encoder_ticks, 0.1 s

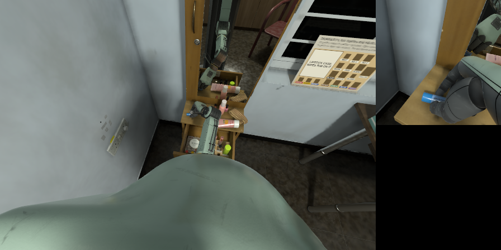R joints 0 14 81 29 -62 -7, 664 134 165, -6 41 -91, 99 16 1, 0, tips 21 50 148, 20 82 149, 8 54 76, -13 52 68. Torso joints 591. Base. Camera 96 16 1005, 50 13 -86, 25 -97 0
2045,2211,2970,2378,1347,1969,0,21,50,148,20,82,149,8,54,76,-13,52,68,591,0,0,2048

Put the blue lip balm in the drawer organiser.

2049,2212,2959,2392,1349,1951,1,21,58,145,21,73,148,8,54,76,-13,52,68,591,0,0,2048
